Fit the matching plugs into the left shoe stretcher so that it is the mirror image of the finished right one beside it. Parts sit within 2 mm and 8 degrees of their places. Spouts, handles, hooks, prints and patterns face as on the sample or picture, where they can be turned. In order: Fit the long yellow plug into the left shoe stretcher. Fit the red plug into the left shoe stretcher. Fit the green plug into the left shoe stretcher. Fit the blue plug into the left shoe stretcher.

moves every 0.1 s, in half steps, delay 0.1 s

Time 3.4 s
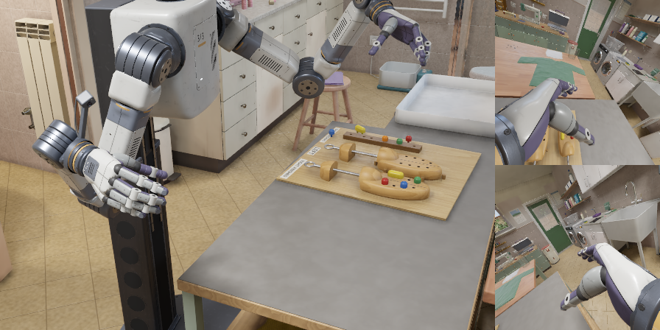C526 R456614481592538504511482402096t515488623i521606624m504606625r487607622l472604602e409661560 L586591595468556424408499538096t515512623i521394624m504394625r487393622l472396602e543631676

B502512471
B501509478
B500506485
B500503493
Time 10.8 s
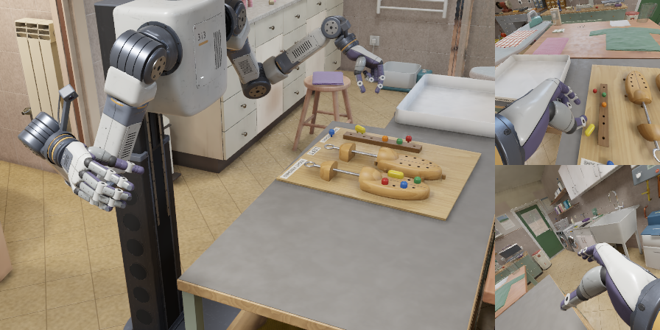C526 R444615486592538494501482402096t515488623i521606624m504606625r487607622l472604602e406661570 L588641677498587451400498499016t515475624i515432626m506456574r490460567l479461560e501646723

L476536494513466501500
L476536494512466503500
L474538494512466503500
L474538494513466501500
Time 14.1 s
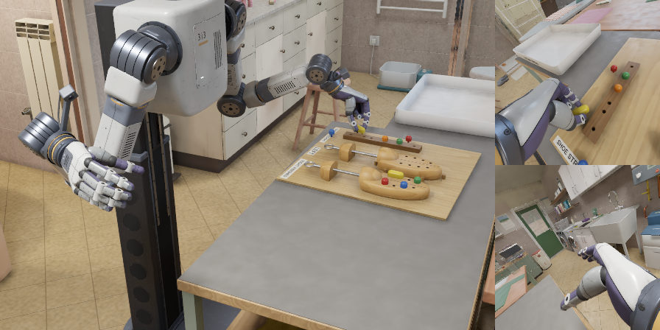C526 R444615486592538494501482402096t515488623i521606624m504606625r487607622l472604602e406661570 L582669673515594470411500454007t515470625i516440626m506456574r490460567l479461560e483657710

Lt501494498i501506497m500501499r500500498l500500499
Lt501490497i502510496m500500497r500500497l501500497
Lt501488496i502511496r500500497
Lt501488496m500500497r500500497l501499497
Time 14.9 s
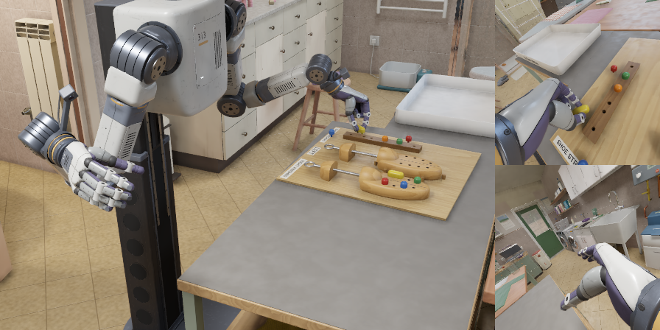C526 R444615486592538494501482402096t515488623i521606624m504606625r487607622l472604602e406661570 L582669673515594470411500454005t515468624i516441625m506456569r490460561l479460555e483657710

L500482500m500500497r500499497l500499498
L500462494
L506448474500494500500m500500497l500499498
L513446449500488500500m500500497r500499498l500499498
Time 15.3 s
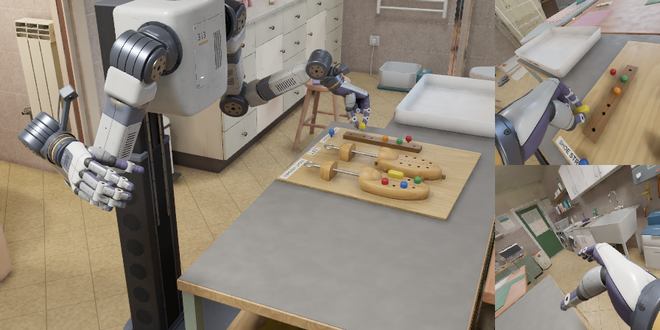C526 R444615486592538494501482402096t515488623i521606624m504606625r487607622l472604602e406661570 L582664672516594470411500454005t515468624i516441625m507456566r490459558l478459553e485657710

L520462422500482500500
L526480402500478500500
L528488392500474500500m500499499r499498499
L526490392502474501500e573506398
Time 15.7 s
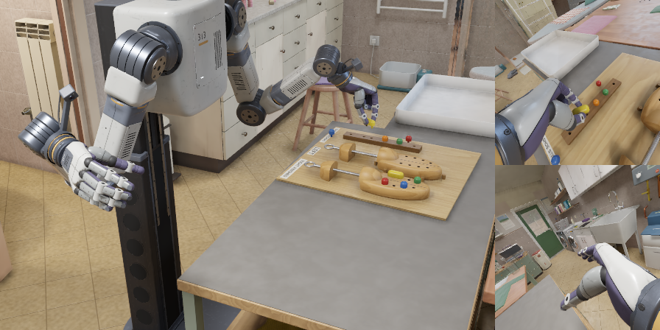C526 R444615486592538494501482402096t515488623i521606624m504606625r487607622l472604602e406661570 L586657655520594472418500442005t515468624i516441625m507456563r490458556l478458551e500660698

L526490392502474501500e567498396
L527490394500474500500e558492392
L526490392500474500500e549486388
L526490392500474500500e544478390
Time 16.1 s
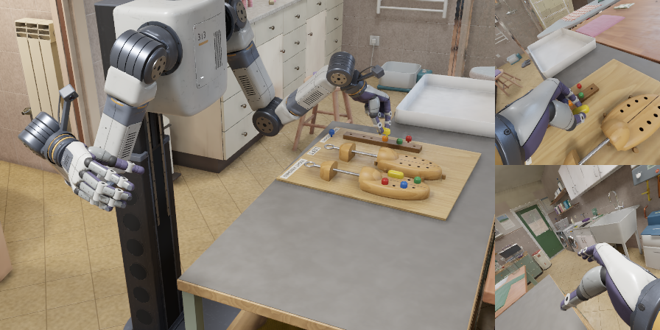C526 R445615486592538494501482402096t515488623i521606624m504606625r487607622l472604602e406661570 L592655633525594477431500428005t515468624i516441625m507455562r490457556l478458551e514661676

L525490393500476500500e538470393
L526494396500476500500e532466396
L521504407498478499500e528466416
L518516425498482499500e530468450
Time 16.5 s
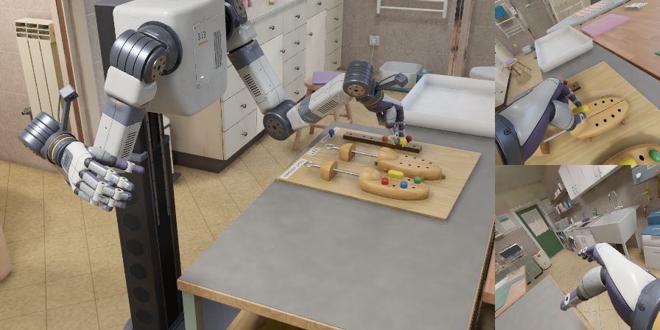C526 R444615486592538494501482402096t515488623i521606624m504606625r487607622l472604602e406661570 L597654611528594482445500416005t515468624i516441625m507455562r490457556l478458551e522655653

L511526457500490500500e525480487
L506530481500496500500e511494500
L502526496e498504506
L500516500
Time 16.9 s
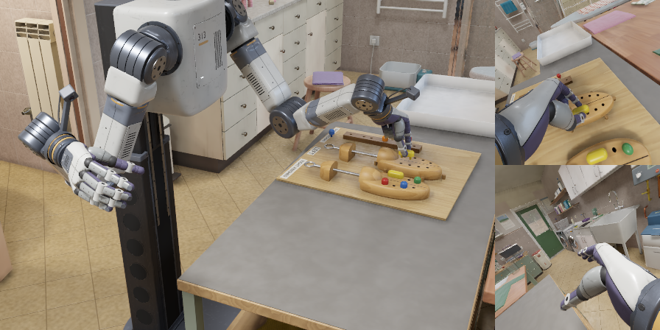C526 R445615486592538494501482402096t515488623i521606624m504606625r487607622l472604602e406661570 L599659603530594484451501413005t515468624i516441625m507455562r490457556l478458551e526650647

hold
hold
Lt502489497i501511496
hold
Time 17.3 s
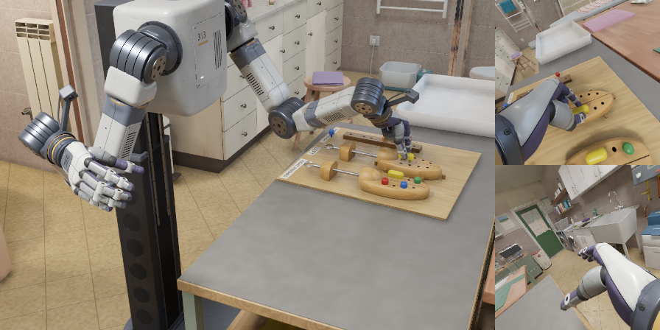C526 R444615486592538494501482402096t515488623i521606624m504606625r487607622l472604602e406661570 L599660603530594484451500413005t515468624i516441625m507455562r490457556l478458551e526651648

hold
L500508500500498500500
L498518499500496500500
L497522501
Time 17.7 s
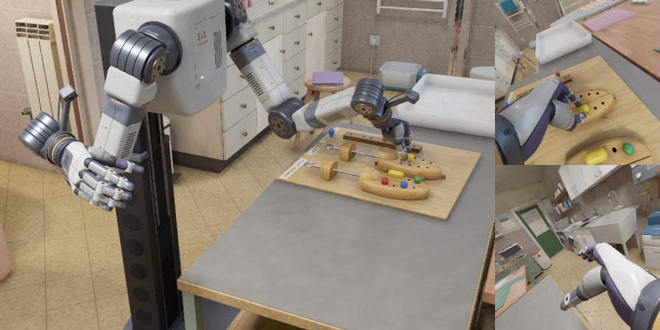C526 R444615486592538494501482402096t515488623i521606624m504606625r487607622l472604602e406661570 L599661603530594484451500413005t516468624i516441625m507455562r490457556l478458551e525651648

L499518502
hold
hold
L500510500
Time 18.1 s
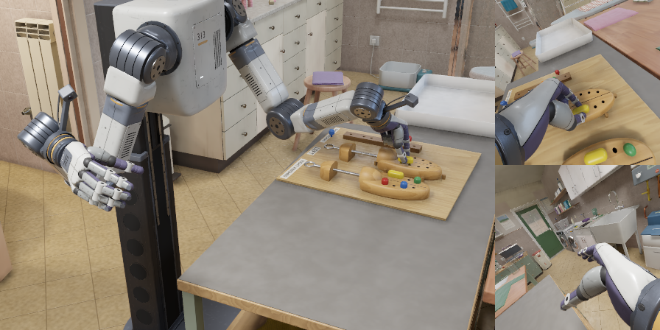C526 R444615486592538494501482402096t515488623i521606624m504606625r487607622l472604602e406661570 L599663603531594484452500412005t516468624i516442625m507455562r490457556l478458551e524652648

hold
hold
L500504500t500494499i501505499
L500498500t499500500i500501500
L499490502t500502500i500498500
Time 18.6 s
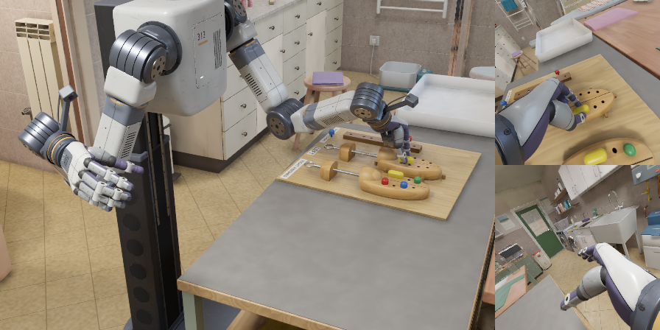C526 R444615486592538494501482402096t515488623i521606624m504606625r487607622l472604602e406661570 L599663603530594484452500412005t516468624i516441625m507455562r490457556l478458551e524652648

L498482499t500503500i499497500
L501478498
L501480498t500501500i499497500m500500502r500501502l500501501
L501488498i500497500m500503504r501504503l500500503
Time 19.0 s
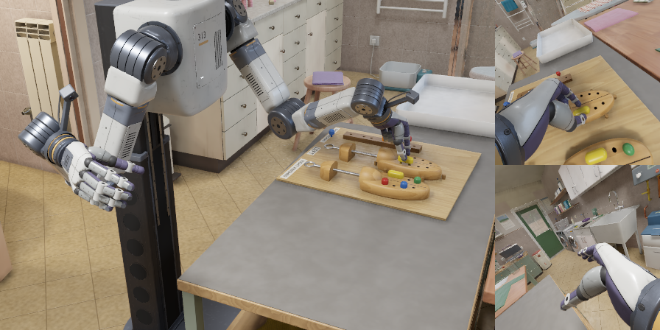C526 R444615486592538494501482402096t515488623i521606624m504606625r487607622l472604602e406661570 L599660603530594484452500412010t516471624i515438625m507455562r490457556l478458551e525651647

Lm500501505r500501505l500501504
Lm500501508r500501504l501503504
Lr500499505l501502505
Lt499495500i500505500m499500506r500501506l501501504
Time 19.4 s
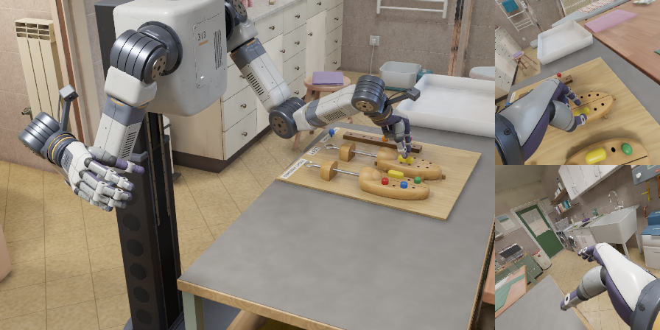C526 R444615486592538494501482402096t515488623i521606624m504606625r487607622l472604602e406661570 L599658603530594484452500412011t516471624i515435625m507457569r490459561l478460555e526650647

L500502500
Lt500495500i501505500r500500502
Lt500496500i500505500l500500501
Lt500496500i500505500
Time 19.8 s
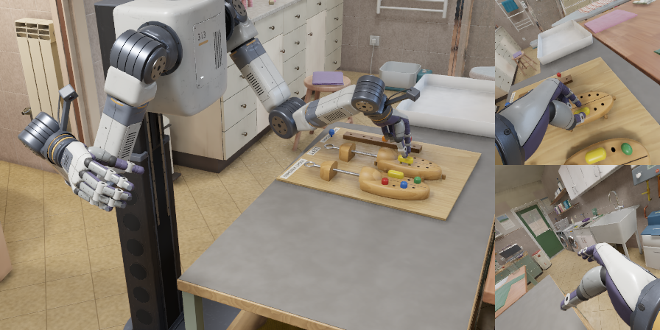C526 R444615486592538494501482402096t515488623i521606624m504606625r487607622l472604602e406661570 L599659603530594484452500412003t515467624i516440626m506457574r490460566l479461559e526650647

Lt500496500i500505500
Lt500496500i501506500
Lt500496500
Lt500495500
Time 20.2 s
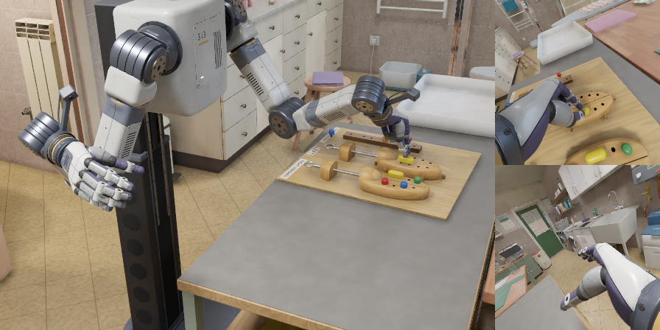C526 R444615486592538494501482402096t515488623i521606624m504606625r487607622l472604602e406661570 L599659603530594484452500412000t515462624i516446626m506457574r490460566l479461560e526651647

Lt500497499i501505498
Lt502485495i503516494m500500498r500500498l500500498
Lt500492497i501509497m501500497r500500497l501500497
L500502500t500496498i499505498m501500497r500500497
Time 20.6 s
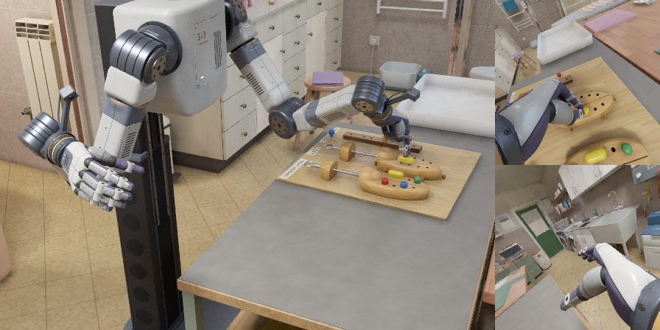C526 R444615486592538494501482402096t515488623i521606624m504606625r487607622l472604602e406661570 L599659603530594484452500412000t515459624i518449626m506457574r490460566l478461559e526651647

L500512500i498504498m500500497r500500497l501499497
L499524502t501496499m500500497r500500497
L498530504t501496499i501505499m500500497r500499498l500499498
L498536504t501493498i502508498m500500499l499500500
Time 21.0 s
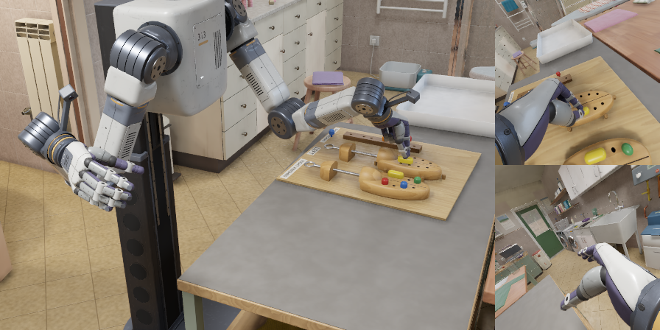C526 R444615486592538494501482402096t515488623i521606624m504606625r487607622l472604602e406661570 L599660603530594484452500412000t514460624i517449625m506456570r490460562l479460555e525651647

L498540504i502509497m500500501r500500501l500500501
L498542504t500491497i501511496
L501542503t500490497i501511496
Lt499488496i501512495
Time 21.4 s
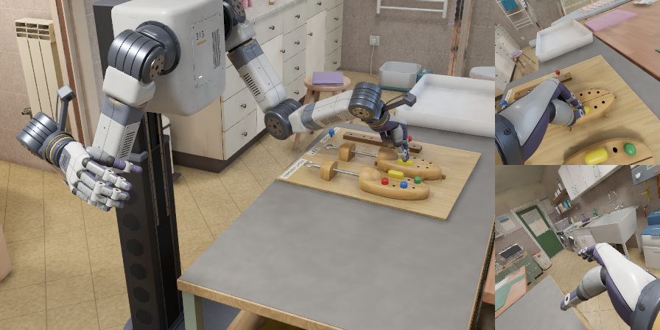C526 R443615486592538494501482402096t515488623i521606624m504606625r487607622l472604602e406661570 L598662604532593483452501412000t517460624i518450625m506457569r490459562l479460556e523652648

L501542503
Lt500486495i502514494m500500499r499499499
L501544503t501484495i503516494l500500499
L501548503t500483494i502517493
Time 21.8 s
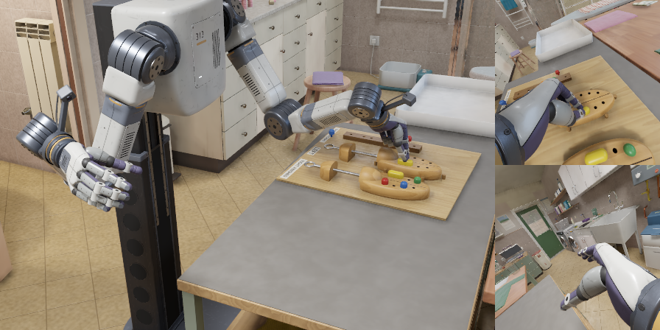C526 R443615486593538494501482402096t515488623i521606624m504606625r487607622l472604602e406661570 L598662604533593483452501412000t517460624i518449626m506456570r490459562l479460556e523652648

L503554503i502519492m500500499r500500499e494508510
L500556504t500482493e493508512
Lt500480492i503521491m500500499r500500499
hold
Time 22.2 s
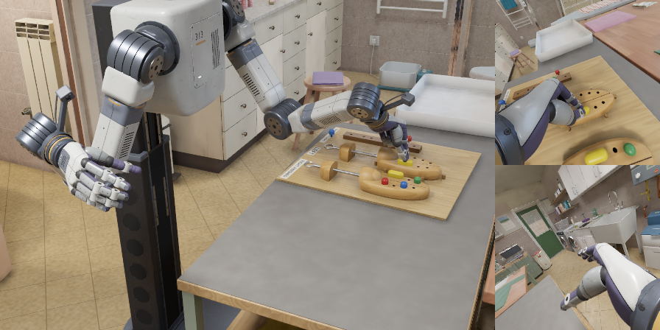C526 R443615486593537494501482402096t515488623i521606624m504606625r487607622l472604602e406661570 L598662604534592482452500412000t517460624i517449625m506456568r490459561l478460555e523653649

Lt501478491i504522490m500499499l500500499
L503552503t500478491r500499499
L504538500t499486494i501514494m500500501r500500501l501500500
L504518500t498501498i499497499m500501505r500500502l501501503
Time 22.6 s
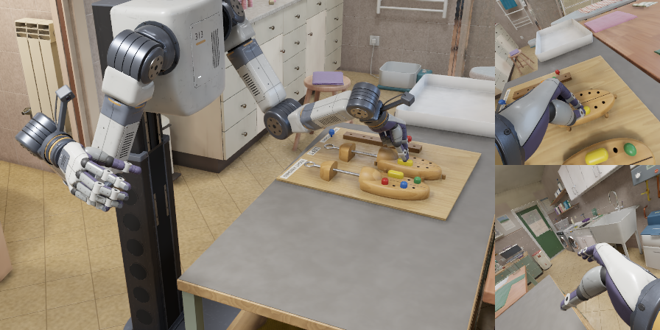C526 R443615486593537494501482402096t515488623i521606624m504606625r487607622l472604602e406661570 L598662604533592482452500412000t517460624i517449625m506456567r490459560l478460554e523653649

L505488504501502507500t498511500i498485501m500500506l500501504
L505464513499508502500t498513501i498481501m500500505r500500502l500500503
L511462537493518495500t499512501i499486500r500500502l500500502
L511482561486528492500t500505500i500496499r500500502l501500502
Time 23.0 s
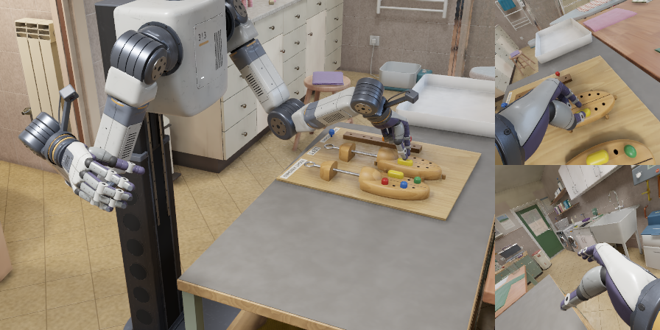C526 R445615486592538494501482402096t515488623i521606624m504606625r487607622l472604602e406661569 L599660605530594482450499413008t515469624i515437626m507456573r490459562l478461558e525652649

L512502574484532491500t500501500r500500502e478528604
L516506576485534489500t500499500i500501500e476524609
L517506572485534489500r500501501e472518608
L516504572483534489500r500501501
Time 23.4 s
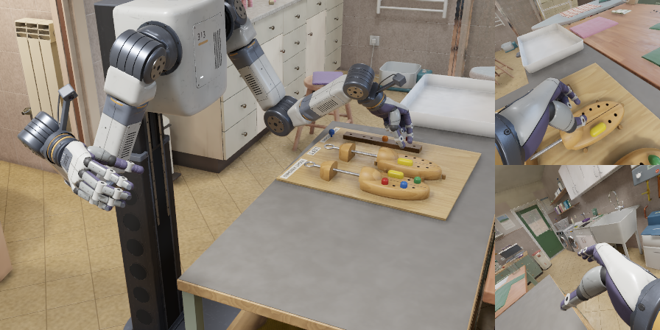C526 R444614486592538494501482402096t515488623i521606624m504606625r487607622l472604602e406661570 L602658618530589467433495426014t515474625i515433625m507456574r490459565l479461559e522657668

L513502573483534489500
L513504573485534489500
L517506574484534491500
L517506572484534491500
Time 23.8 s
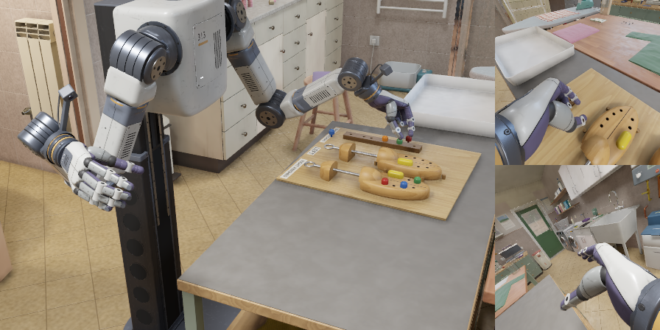C526 R444614486592538494501482402096t515488623i521606624m504606625r487607622l472604602e406661569 L605658632526582450416493446013t515473624i515433625m507456574r490460566l479461560e515658689

L517506572482534490500e470472598
L516506570483534489500e473464595
L516506572483534489500
L516506570484532491500
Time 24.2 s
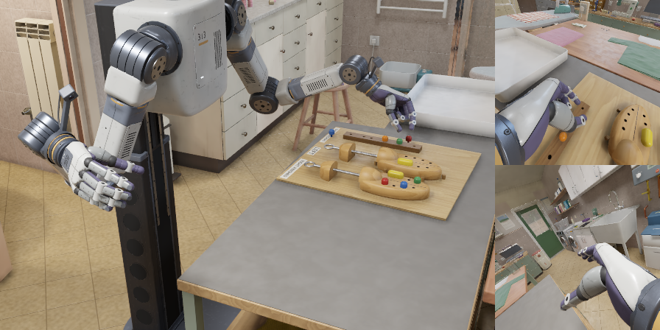C526 R444614486592538494501482402096t515488623i521606624m504606625r487607622l472604602e406661570 L608659646517574435405495469013t515473624i515433625m507456574r490460566l479461560e509653709

L515504563486528492500
L514504554486524492500
L509512530490518494500
L506518507495510496500
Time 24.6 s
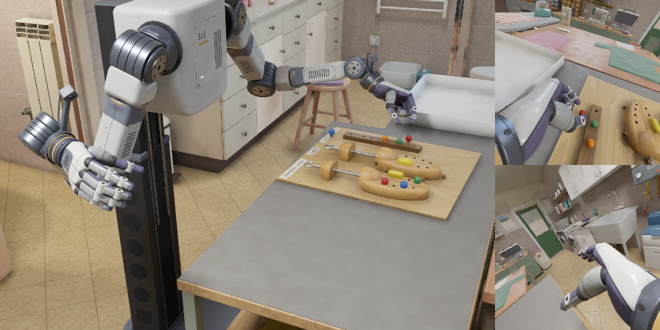C526 R444614486592538494501482402096t515488623i521606624m504606625r487607622l472604602e406661570 L611659659507567426401499489013t515473624i515433625m507456574r490460566l479461560e508644722

L503518493498506499500
L502512490
L500506494
hold
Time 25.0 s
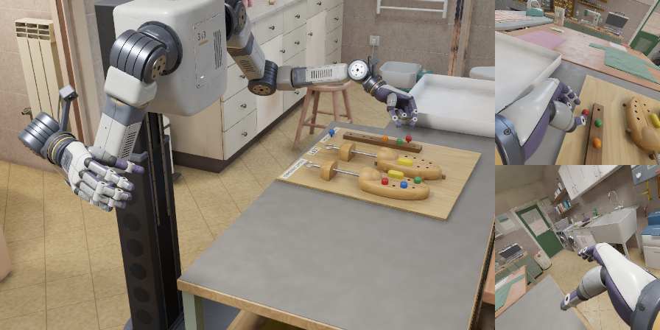C526 R444615486592538494501482402096t515488623i521606624m504606625r487607622l472604602e406661570 L612662659504564424400500495013t515473624i515433625m507456574r490460566l479461560e508644722

hold
hold
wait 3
L504512491
L508524480
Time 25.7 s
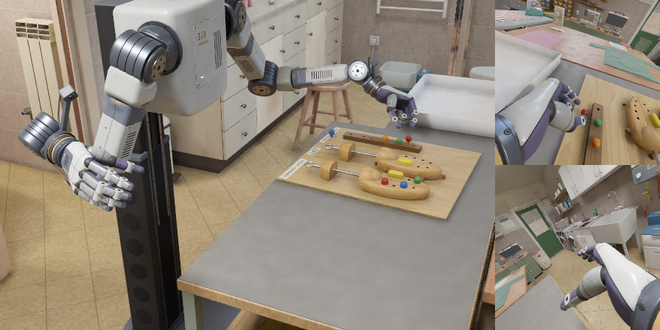C526 R444615486592538494501482402096t515488623i521606624m504606625r487607622l472604602e406661570 L612663659504565424400500494013t515473624i515433625m507456574r490460566l479461560e508644722

L511530474
L508530475
L503520482
L500514489
